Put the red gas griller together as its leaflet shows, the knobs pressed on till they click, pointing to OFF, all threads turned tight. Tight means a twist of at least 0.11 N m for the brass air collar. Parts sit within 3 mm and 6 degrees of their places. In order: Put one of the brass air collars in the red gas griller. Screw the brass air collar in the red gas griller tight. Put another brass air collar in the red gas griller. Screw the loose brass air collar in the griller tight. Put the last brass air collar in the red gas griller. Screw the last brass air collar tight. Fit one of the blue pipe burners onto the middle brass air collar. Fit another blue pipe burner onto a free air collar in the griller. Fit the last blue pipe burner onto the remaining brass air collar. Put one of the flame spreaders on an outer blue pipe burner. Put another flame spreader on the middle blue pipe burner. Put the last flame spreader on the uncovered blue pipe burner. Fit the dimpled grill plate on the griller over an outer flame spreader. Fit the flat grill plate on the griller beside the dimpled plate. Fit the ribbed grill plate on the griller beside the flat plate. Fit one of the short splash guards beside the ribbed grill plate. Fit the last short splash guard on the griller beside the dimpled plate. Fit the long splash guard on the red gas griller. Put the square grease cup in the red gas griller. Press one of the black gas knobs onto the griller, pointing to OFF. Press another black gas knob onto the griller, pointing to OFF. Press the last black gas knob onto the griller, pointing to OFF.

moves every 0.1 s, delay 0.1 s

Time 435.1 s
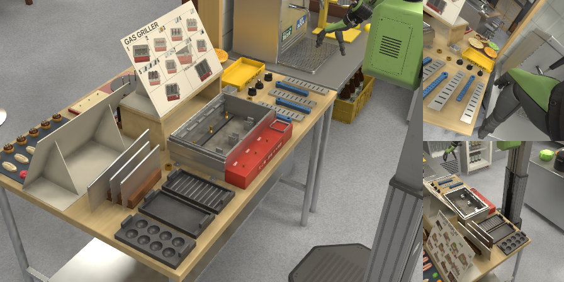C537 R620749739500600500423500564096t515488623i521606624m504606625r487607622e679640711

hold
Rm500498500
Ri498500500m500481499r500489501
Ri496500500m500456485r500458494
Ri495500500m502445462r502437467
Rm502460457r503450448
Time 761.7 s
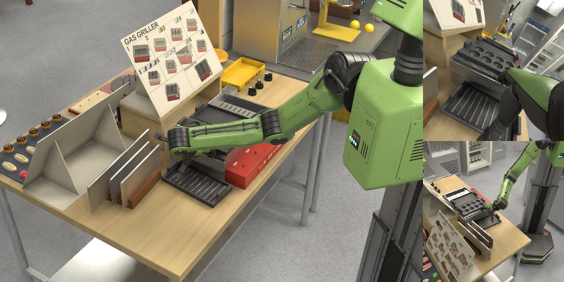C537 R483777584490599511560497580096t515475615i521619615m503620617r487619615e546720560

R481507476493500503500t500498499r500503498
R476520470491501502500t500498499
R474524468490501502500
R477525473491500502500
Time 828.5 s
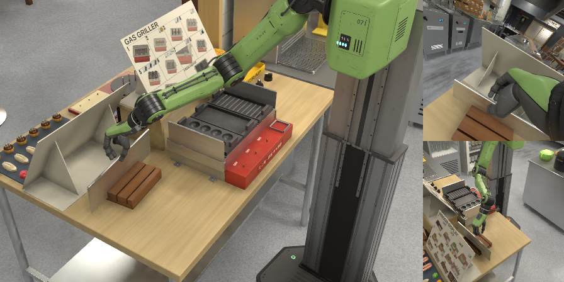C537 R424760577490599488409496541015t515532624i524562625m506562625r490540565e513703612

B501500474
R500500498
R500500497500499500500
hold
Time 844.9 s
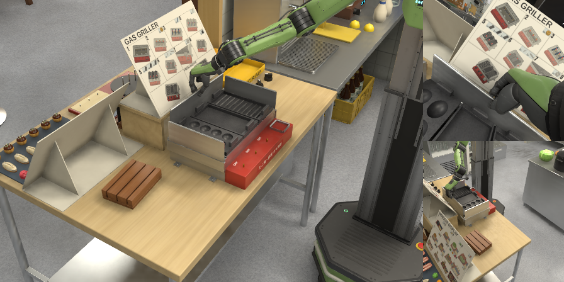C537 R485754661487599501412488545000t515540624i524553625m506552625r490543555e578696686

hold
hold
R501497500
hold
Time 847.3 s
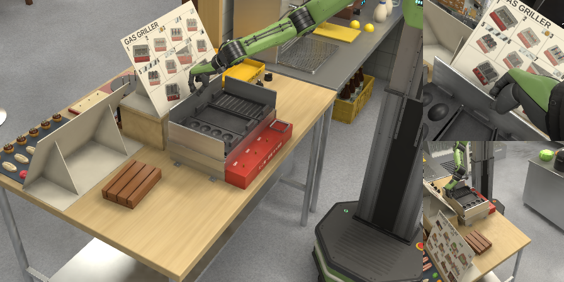C537 R484754661484599498412486545000t515540624i524553625m505552625r490543555e579696687

R499503499
hold
hold
Rt498521491
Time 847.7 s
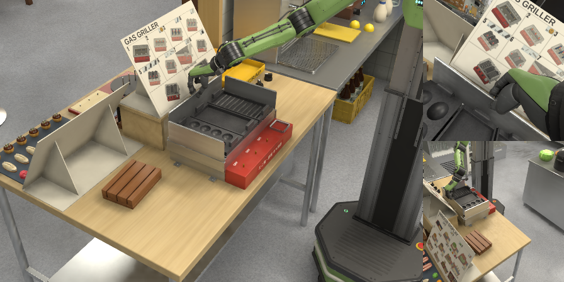C537 R484756661486599499411488545000t515540624i524553625m505552625r490543555e578696685

hold
R500498499500500500500
R500501499
R500506498500499498500
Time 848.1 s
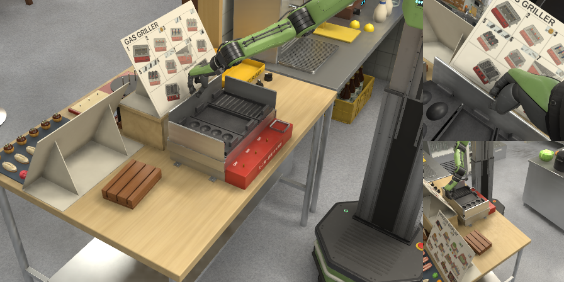C537 R484755661486599499411488545000t514540624i524553625m505551625r490543555e578696685

R500510498500499497500
R500511497
R501510497499499498500t499511496i499495498m500494497
Rt500501500i500499500m500499500
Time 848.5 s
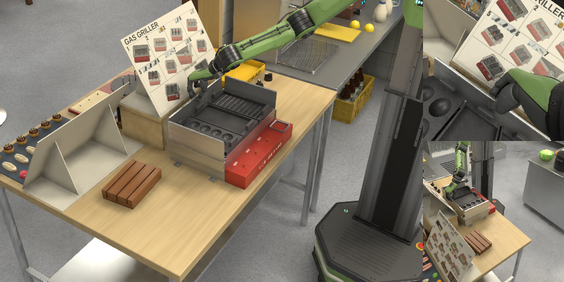C537 R484760660489599498411491544000t514540624i524553625m505551625r490543555e577696681

Rt500498500i500502500m500502500
Rt500498500i500503500m500503500
Rt500497500i500504500m500504500
Rt500494500i500506500m500507500r500499503
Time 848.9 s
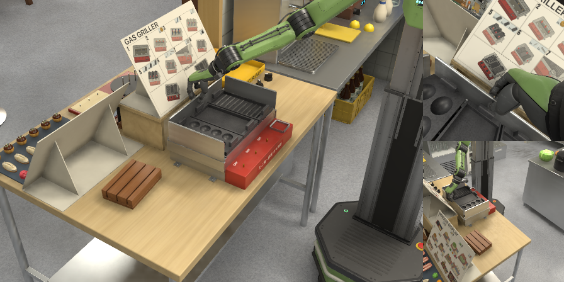C537 R484761660490599498410492544002t514537624i524555625m505553625r490543555e577696680

R500499500500500500500t500496500m500507500r500499505
Rm501505500r500499505
Rt501499500r500499505
Rr500499505
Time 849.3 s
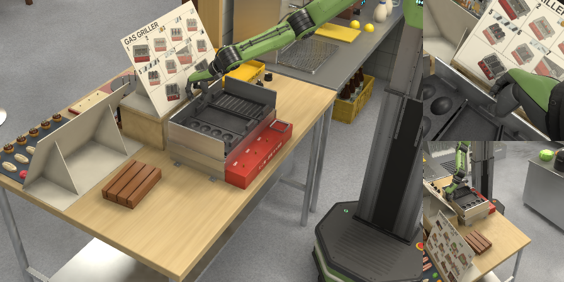C537 R484761660490599498410492544013t514533624i524561625m506561625r490542560e577696680

R501493501501501501500t500491500i500508500m500508500r500499504
R502478502503502502500t500483500i500517500m500517500r500499503
R504465507505503502500t500477500i500523500m500523500
R508458514507504503500t500481500i500519500m500519500
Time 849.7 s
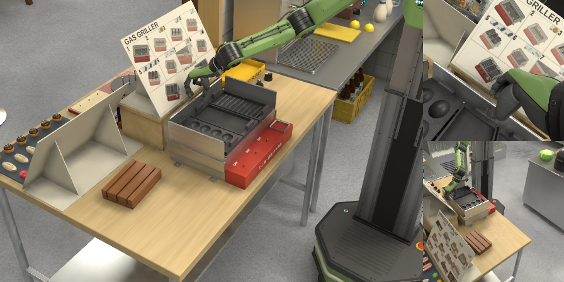C537 R484755660488599501411489545038t515521624i524573625m506574625r490540566e577696682

R512457522509506504500
R515461529510507504500
R518468535511507504500
R521475539512506504500
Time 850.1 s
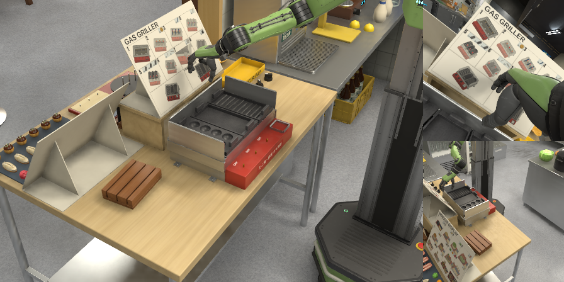C537 R489738671483597515416478550068t515506624i524588625m506588625r490540566e578692695

R522482543513506505500
R523489546513506505500
R523496547513505505500
R524503547512505504500
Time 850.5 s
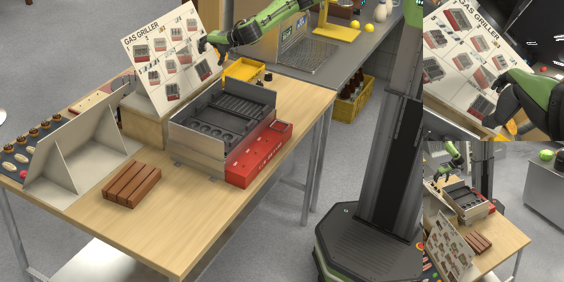C537 R499731690478592533423462551068t515505624i524588625m506588625r490540566e580683712

R524509546510504504500
R523515544507503504500
R522522543503500504500
R521528541498497503500
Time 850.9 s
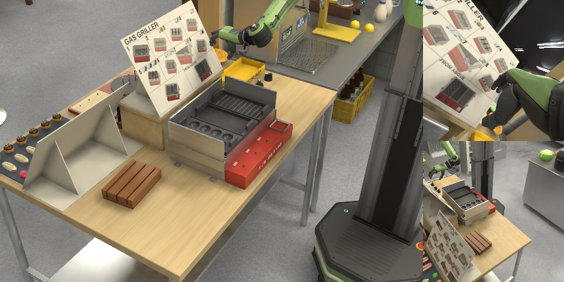C537 R508735710473585545428451549068t515505624i524588625m506588625r490540566e583673724

R518533536493495501500
R515536531489494498500
R511540525487495494500
R508544519488498492500
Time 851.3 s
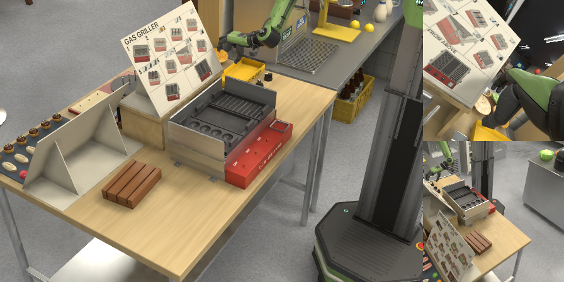C537 R515749724470590533424457549068t515505624i524588625m506588625r490540566e585664731

R506546514491501491500
R503544508494502492500
R501533502496501494500
R501516499
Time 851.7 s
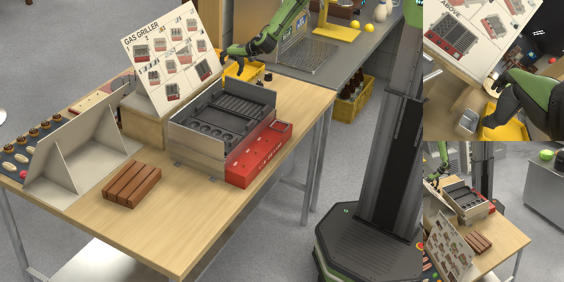C537 R517766729481595523421471554068t515505624i524588625m506588625r490540566e594676731

hold
hold
hold
hold
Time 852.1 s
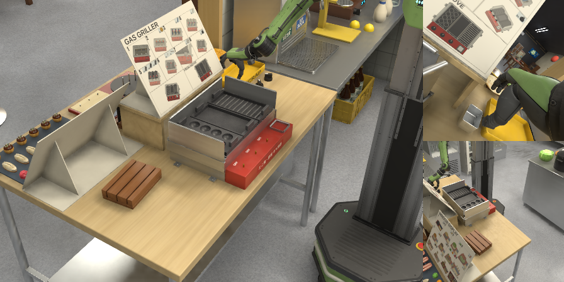C537 R518770729483596521420474554068t515505624i524588625m506588625r490540566e595680730

hold
R499500500
hold
hold
R500499500
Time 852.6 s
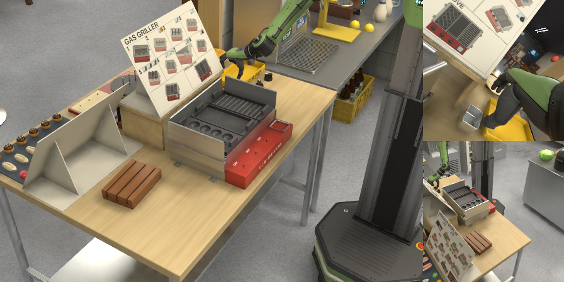C537 R517770729483596521420474554068t515505624i524588625m506588625r490540566e595680730

hold
R500502500
R499517502499501497500
R497533503498502495500
R497539501497503494500
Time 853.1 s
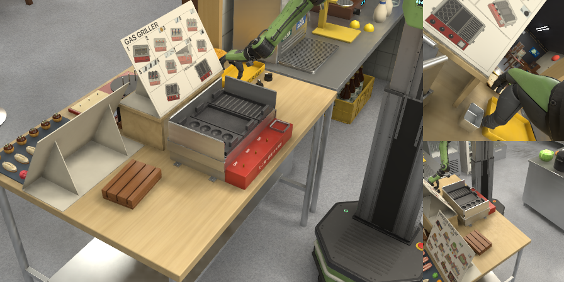C537 R517775729486597520420477555068t515505624i524588625m506588625r490540566e596683728

R498536501498502494500
R499530500498502495500
R500523500498501496500t500505500i500496500m500496500
R501514499t500513500i500488500m500488500
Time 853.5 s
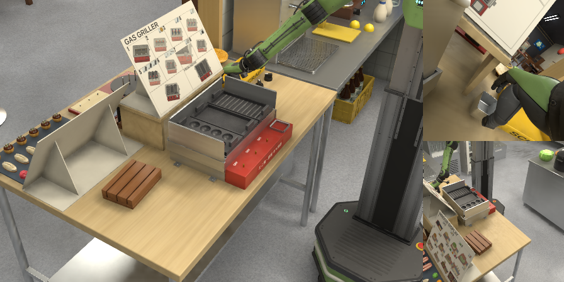C537 R517790729495598517420486559068t515505624i524588625m506588625r490540566e595697714

R502506499499500499500t500513500i500488500m500488500
Rt500511500i500488500m500488500
Rt501502500i500499500m500499500
Rt501511498i499496499m500497499r500500498
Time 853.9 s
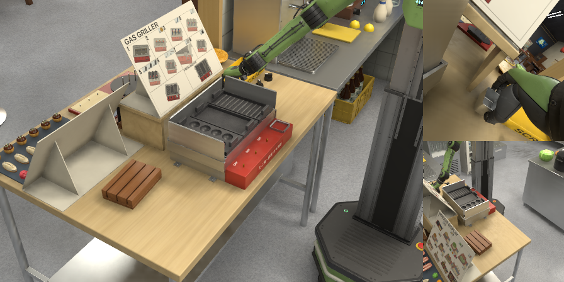C537 R517793729496599516420488559047t515515625i524577626m506577625r490540566e594699709

Rt502520496i499493498m500493497r500500497
Rt501520496i499491498m500491497r500500497
Rt501521496i499487499m500488498r500500497
R501498500i499488499r500500497
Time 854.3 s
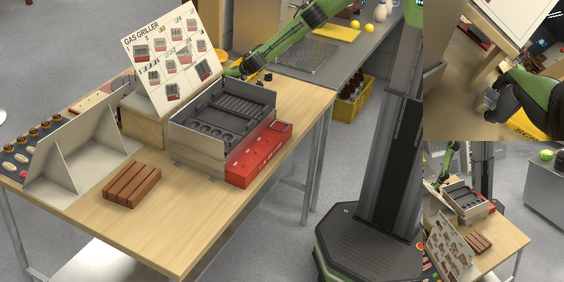C537 R517793729496599516420488559045t515517624i524577625m507578625r490540563e594699710

R504490498501499501500r500500497
R508482494503496501500m499489497r500500497
R516480488503493500500
R524482483503490498500r500501498
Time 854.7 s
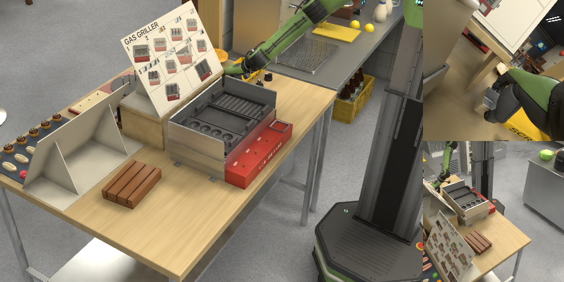C537 R519789728495598518419486556045t515517624i524577626m507577625r490540559e597696716

R531486477503487495500
R536488473503484493500
R539491471503483492500i499489498r500501498
R542493470502483491500
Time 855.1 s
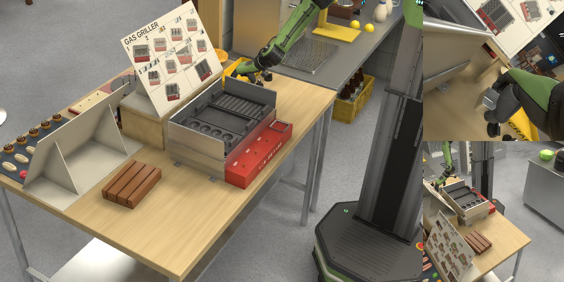C537 R533781718498598522408489537045t515517624i524576626m506577625r490541557e601687729

R544495469500483491500
R545496469499484491500
R546496468498485491500
R547496468496486491500
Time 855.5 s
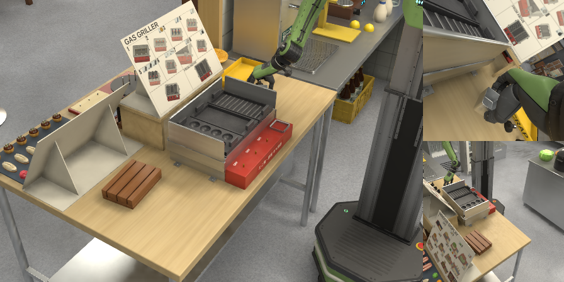C537 R551778705505597523401502514045t515517624i524576626m506577625r490542556e605681735

R547496468495486491500
R547496468494487491500
R546494469493488492500
R546493470493489492500
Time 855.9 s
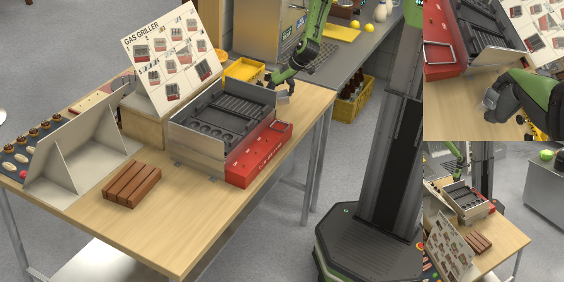C537 R570776692513598517401514495045t515517624i524576626m506577625r490542556e610679739

R542493472493489493500
R536494476494490495500
R523496486497494497500
hold
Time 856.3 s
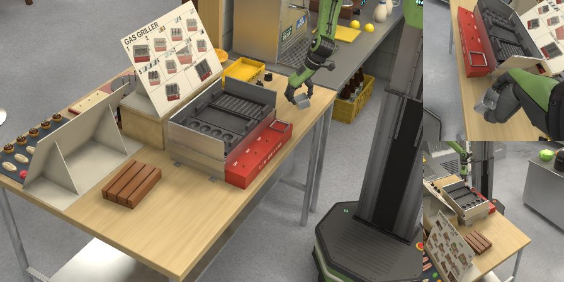C537 R586773680519598511405521478045t515517624i524576626m506577625r490542556e618681741

hold
Rt500522495r500501500
hold
hold
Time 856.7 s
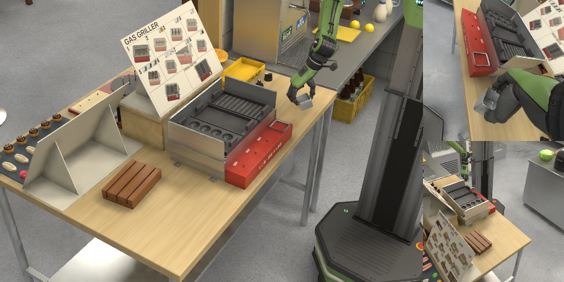C537 R587773680519597511405521478045t514517624i524576626m506577625r490543556e620681741

R501500500
hold
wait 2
B500500505
B500500517
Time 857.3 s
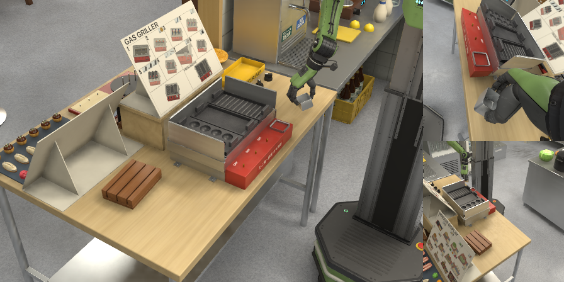C537 R587773680519597511405521478045t514517624i524576625m506577625r490543556e620681741

B500500530
R500500499 B500500533
B500500522
R501500500500500500500
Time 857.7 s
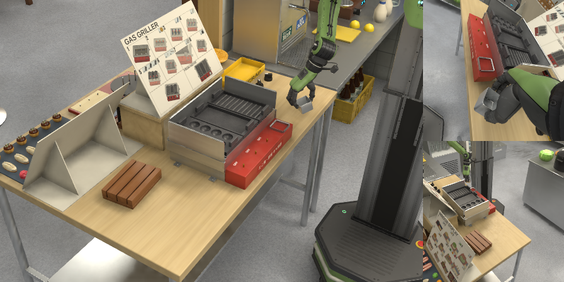C537 R586773674518597513407521471045t514517624i524576625m506577625r490543556e614681737

hold
hold
hold
hold
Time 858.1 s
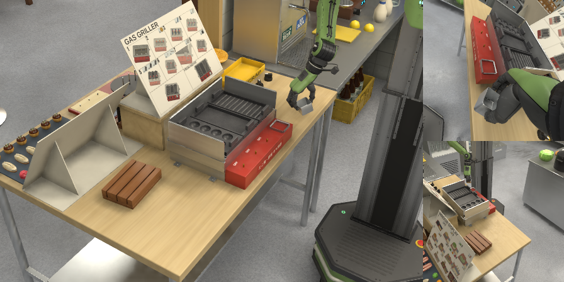C537 R586773672518597513407521470045t514517624i524576625m506577625r490543556e613681736

R492499492498493502500t502522496
R485498486497487503500
R481498484496484505500
R482498484497483505500
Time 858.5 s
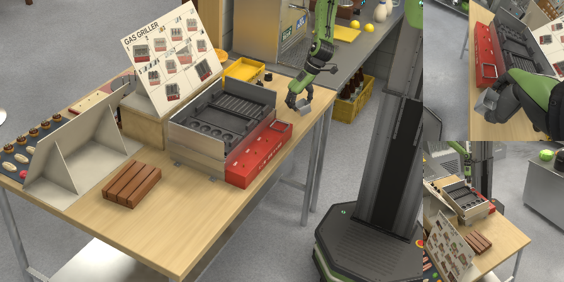C537 R582773669515598512410518461045t514517624i524576625m506577625r490543556e611681735

R482497483497483505500
R482497483496484506500
R482497483496484506500
R481497483496484506500
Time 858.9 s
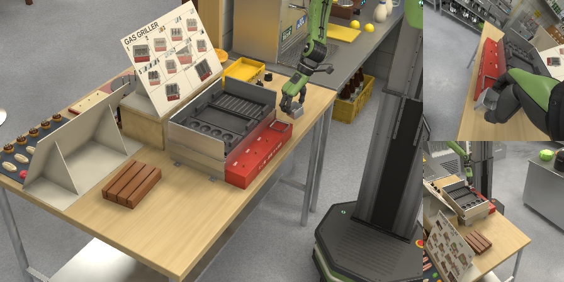C537 R574772663505599510421510440045t514516624i524576625m506577625r490543556e606680733

R481498482495485507500
R481500483495485507500
R482505484495487508500
R484510486495489508500
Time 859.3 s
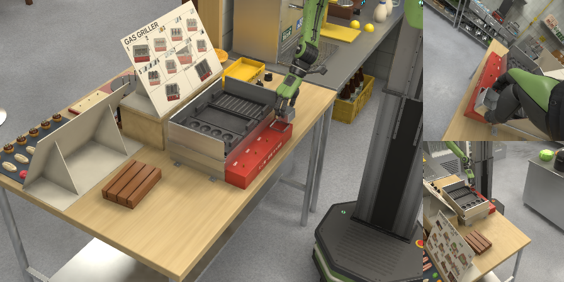C537 R566771655494600503436498423045t514516624i524576625m506577625r490543556e602681731

R491508491497493506500
R497503496
hold
hold
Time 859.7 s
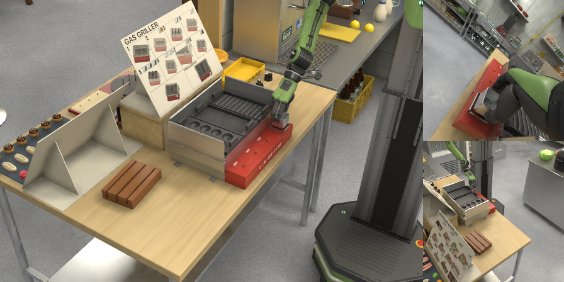C537 R562774652485599498446490417045t514516624i524576625m506577625r490543556e604686728

R500502499499500500500
R501504499498500500500
R501505500t503522495
R501505500499500500500
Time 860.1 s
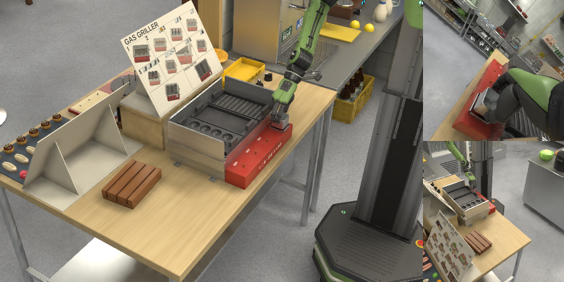C537 R562775651485599496446489417045t514516624i524576625m506577625r490543556e605687728

R501504500
R501504500
R501504500
R501503500
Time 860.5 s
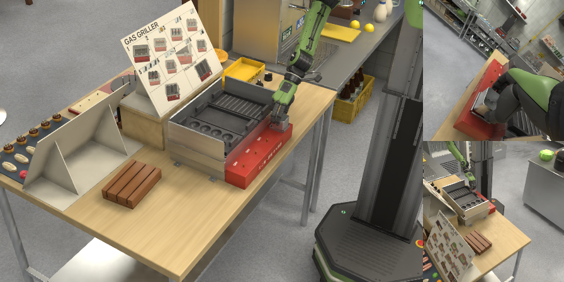C537 R562776651485599495446488417045t514517624i523576625m506577625r490543556e607688728

R501502500500500500500
hold
hold
R501499500
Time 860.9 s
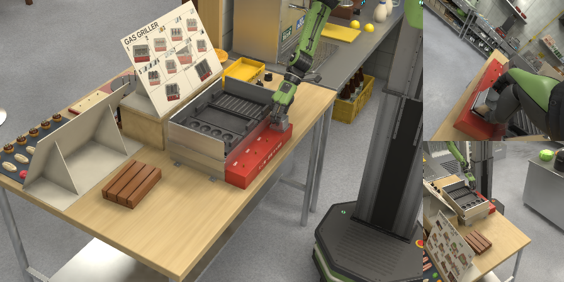C537 R561776651485599495445488417045t514517624i523576625m506577625r490543556e607689728

R500497499
R500497499503500501500
R499498499505500502500
hold
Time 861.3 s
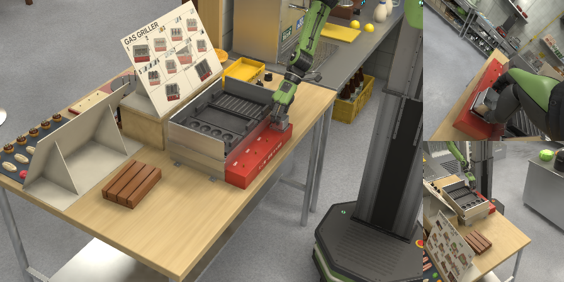C537 R561776651485599497446489417045t515516624i524576625m506576625r490543556e606688728

R500501499501500501500
R500503499
R500504500
R500505500
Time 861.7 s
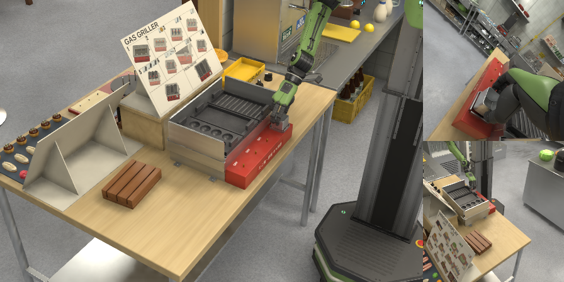C537 R561776651483598500446490417045t515516624i524576625m506576625r490543556e607689727

R499505499
hold
R500500499500500500500
hold
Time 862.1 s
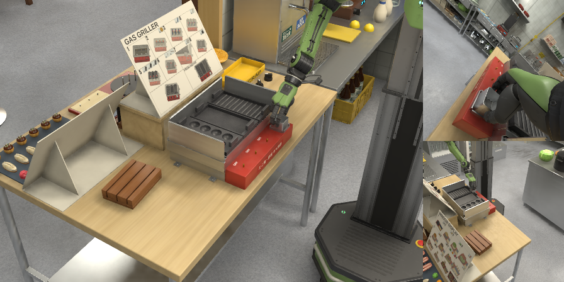C537 R561778651482598500446490417045t515516624i524576625m506576625r490543556e608691727

hold
hold
hold
R500502499
R500503499t501517498i499493499m500493499
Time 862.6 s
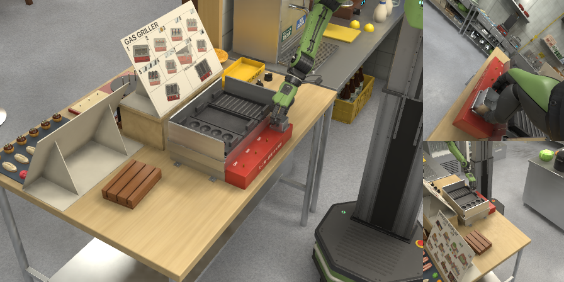C537 R561778651482598500446490417045t515516624i524576625m506576625r490543556e608691727

Rt500506500i500497500m500498500
Rt500499500i500501500m500501500
Rt501498500i500502500m500502500
Rt501497500i500504500m500503500
